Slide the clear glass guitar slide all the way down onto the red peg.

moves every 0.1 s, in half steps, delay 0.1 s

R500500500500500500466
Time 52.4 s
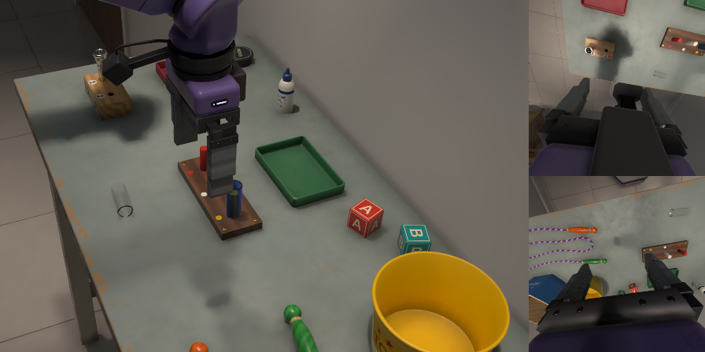C540 R491630413500600500455500590094e426543371 L441622516500600500545500411094e367542485

R495506508504494498500
R483514519508484497500
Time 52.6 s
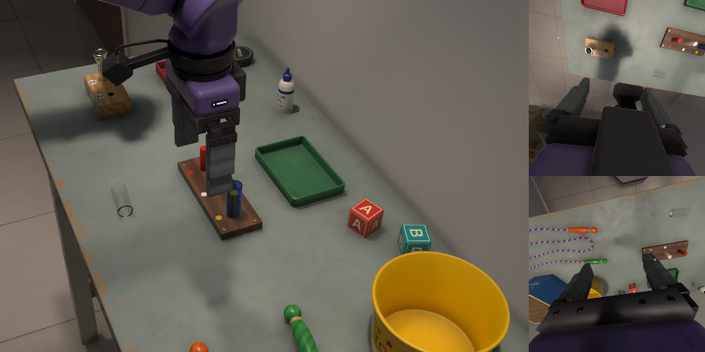C540 R491630413500600500455500589073e426543371 L441622516500600500545500411094e367542485

R471526536514470495500
R460536549519458492500
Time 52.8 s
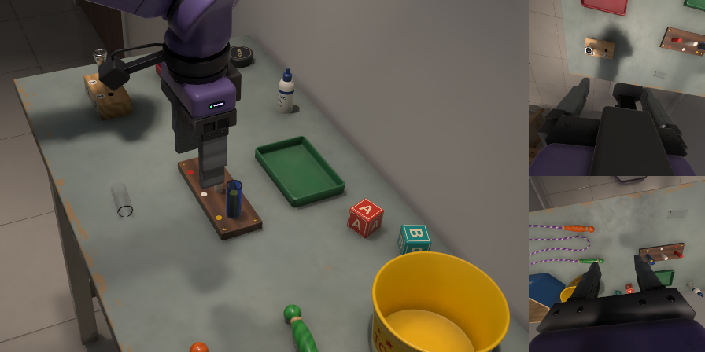C540 R489632415501600503450498587060e426543370 L441622516500600500545500411094e367542485

R452544558523450492500
R451548562523448490500
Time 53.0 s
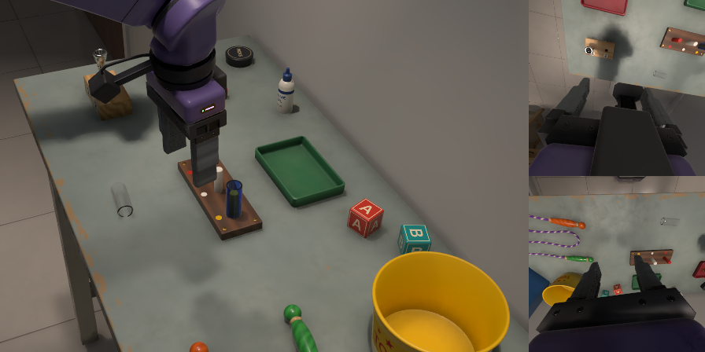C540 R486635420503600510438494579060e426542369 L441622516500600500545500411094e367542485

R451548562525448490500
R451550562525448490500
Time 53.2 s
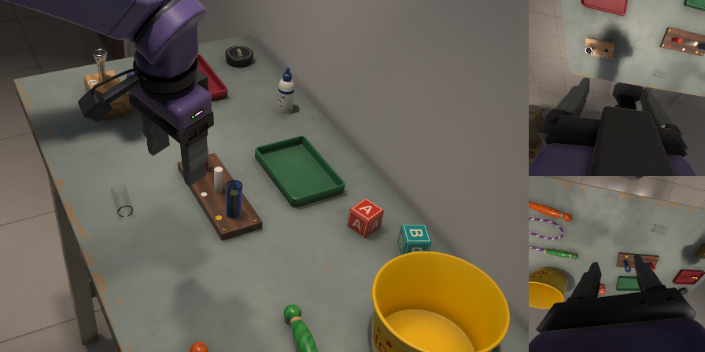C540 R481640426504598517426491567060e427543367 L441622516500600500545500411094e367542485

R449550562525448492500
R449550560525448492500
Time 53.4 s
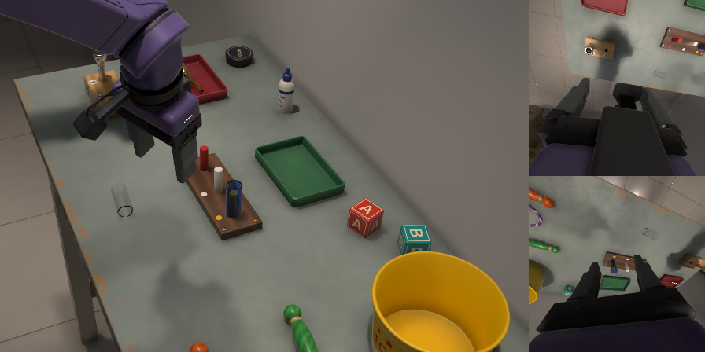C540 R477644432503597525416489553060e429544365 L441622516500600500545500411094e367542485

R451552560525448492500
R453554560525448490500
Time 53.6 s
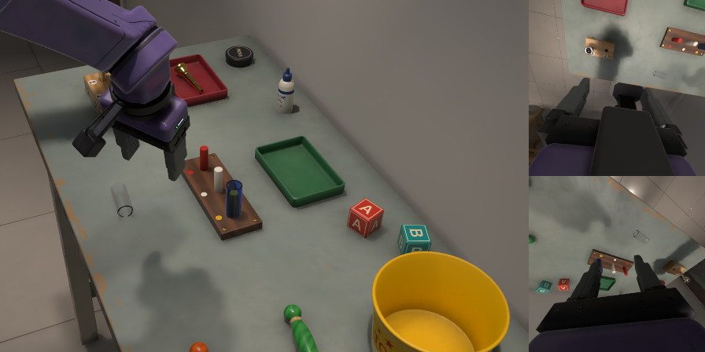C540 R472649437501594533408488537060e433546364 L441622516500600500545500411094e367542485

R452556558525448490500
R454558556525446492500
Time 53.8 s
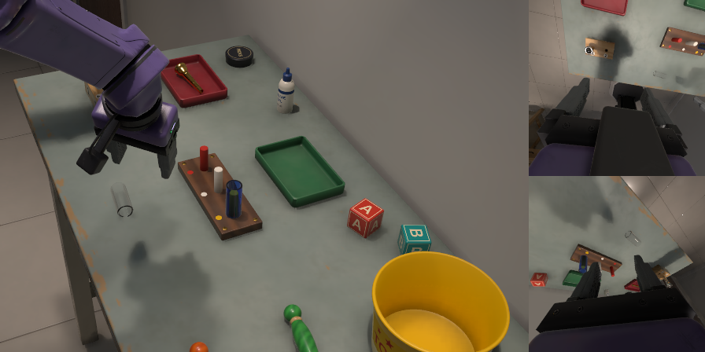C540 R468654443498592540403489520060e437550363 L441622516500600500545500411094e367542485

R456560554525446492500
R460564551525448492500
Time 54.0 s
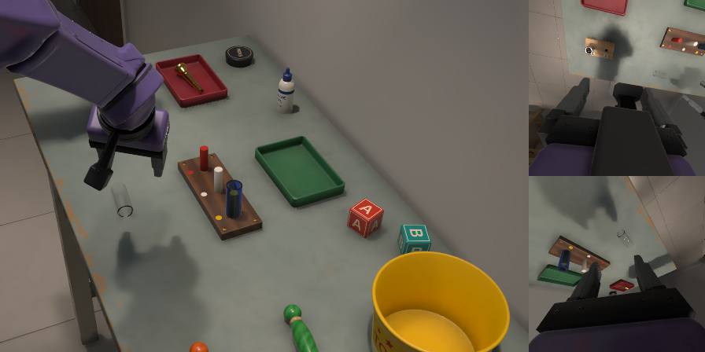C540 R463659448493588546400490502060e443556362 L441622516500600500545500411094e367542485

R465562543523452492500
R473556536521460492500
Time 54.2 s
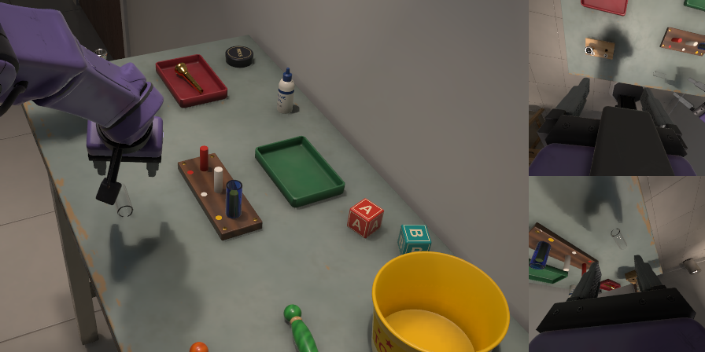C540 R460665453487585551401493485060e449563362 L441622516500600500545500411094e367542485

R480546526518468495500
R487536517512476495500
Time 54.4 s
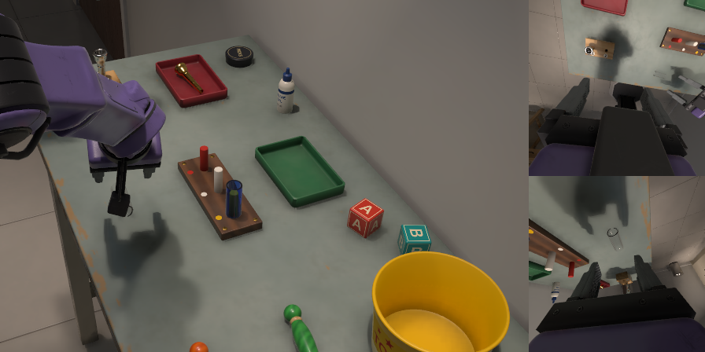C540 R458670456482582554404497473060e453571362 L441622516500600500545500411094e367542485

R495524508508486497500
hold
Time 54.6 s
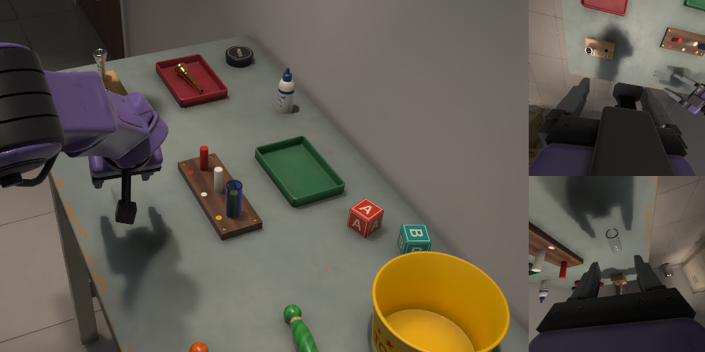C540 R456673458479580556406500466060e455577361 L441622516500600500545500411094e367542485

R500504500502498500500
hold
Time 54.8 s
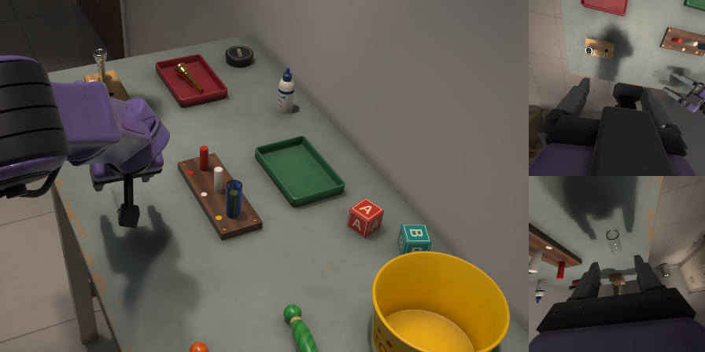C540 R456674458479580556407500464060e456579361 L441622516500600500545500411094e367542485

hold
R496514506
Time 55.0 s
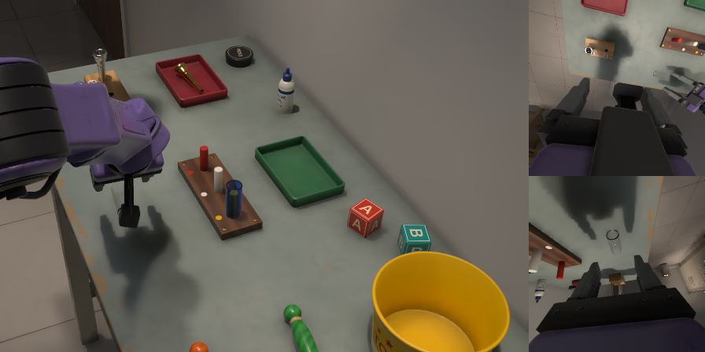C540 R456674458479580556407500464060e456579361 L441622516500600500545500411094e367542485

R495532510
R491550517
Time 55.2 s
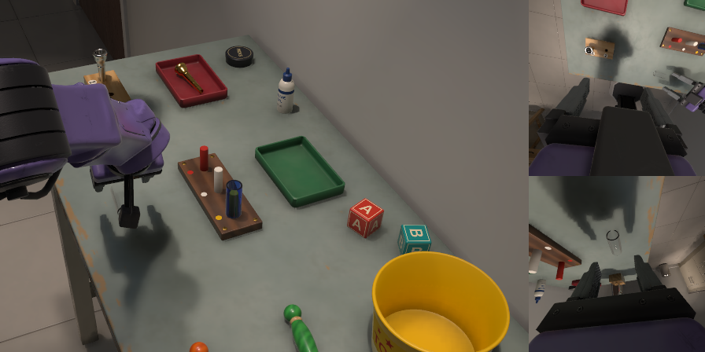C540 R456675458479580556407500464060e456580361 L441622516500600500545500411094e367542485

R491556519
R491552519
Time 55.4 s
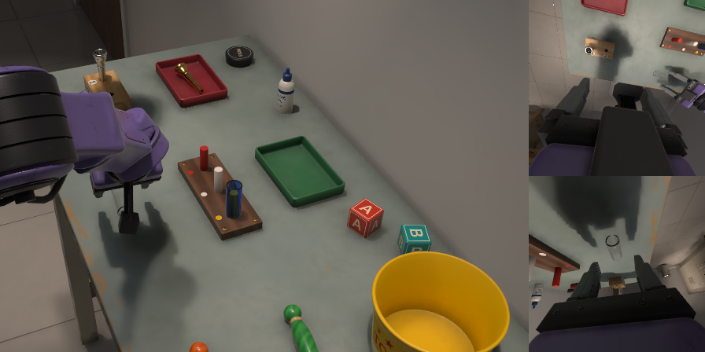C540 R455680460478580556407500464060e457583364 L441622516500600500545500411094e367542485

R493542515
R495530510
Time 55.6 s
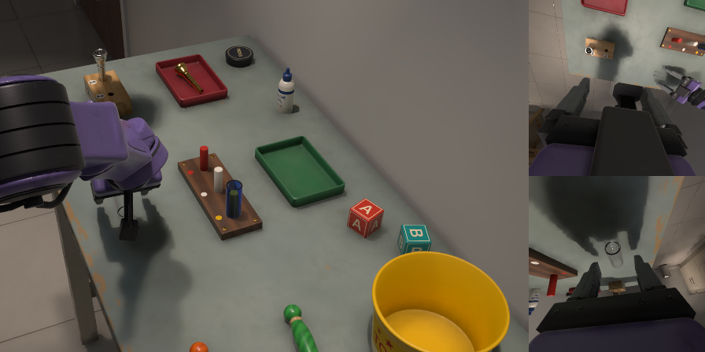C540 R455685462478580556407500464060e457587366 L441622516500600500545500411094e367542485

R498522506
hold
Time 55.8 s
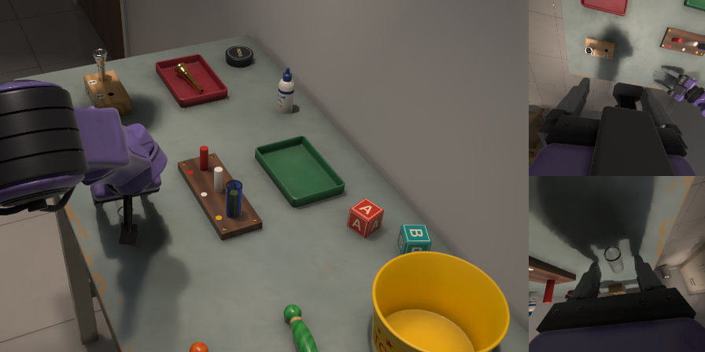C540 R454687463478580556407500464060e458589368 L441622516500600500545500411094e367542485

hold
R500500500
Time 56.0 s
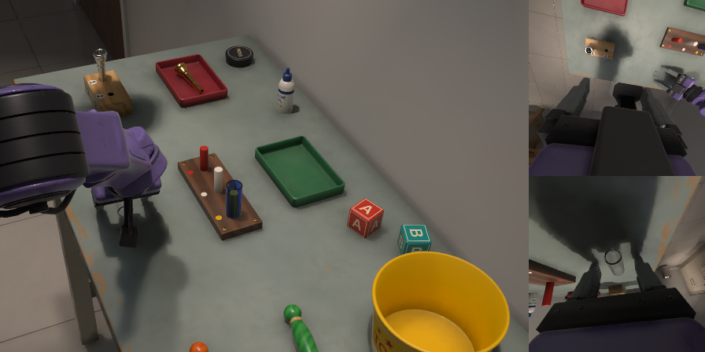C540 R454688463478580556407500464060e458590369 L441622516500600500545500411094e367542485

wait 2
R500500500500500500460
R500500500500500500460
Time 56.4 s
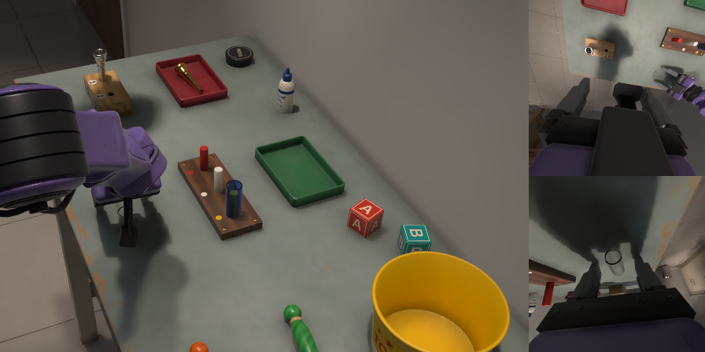C540 R454688463479580556407500464060e458590369 L441622516500600500545500411094e367542485

R500500500500500500465
hold
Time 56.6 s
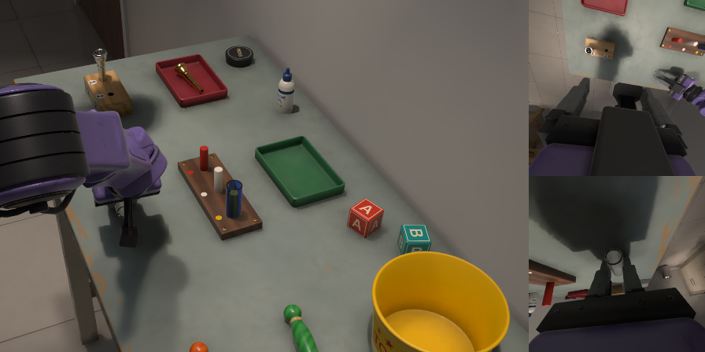C540 R454688463479580556407500464024e458590369 L441622516500600500545500411094e367542485

R498500500500500500492
hold
R500490500498498496500
R502472498495492490500
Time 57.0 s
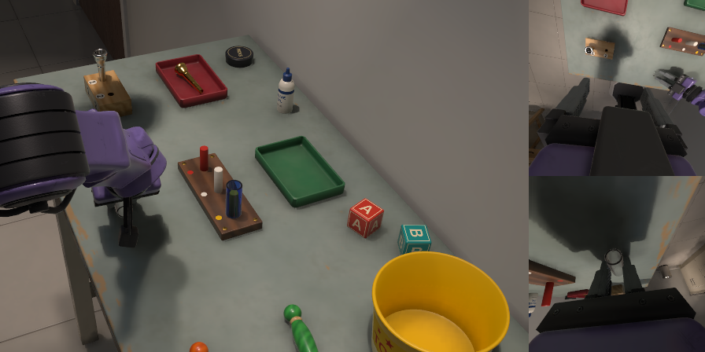C540 R454688463479580556407500464024e458590369 L441622516500600500545500411094e367542485

R504458500493486483500
R506454500490478473500
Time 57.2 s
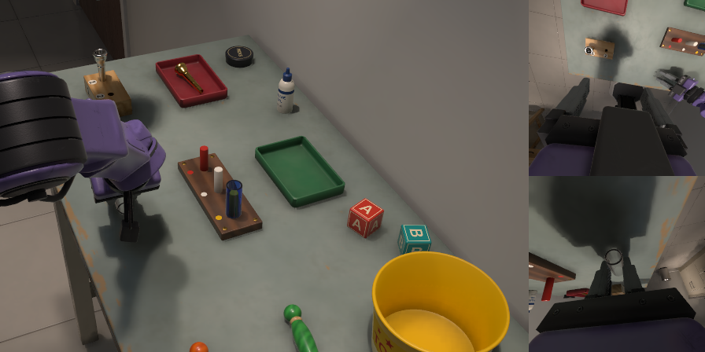C540 R455686463480581554408503461024e457588370 L441622516500600500545500411094e367542485

R510456501487472465500
R514456503485468459500
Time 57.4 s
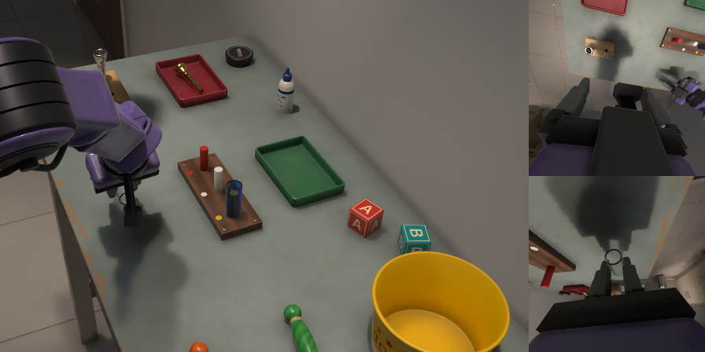C540 R455681463484585550411510455024e455582372 L441622516500600500545500411094e367542485

R516456505483466457500
R521454506482464455500
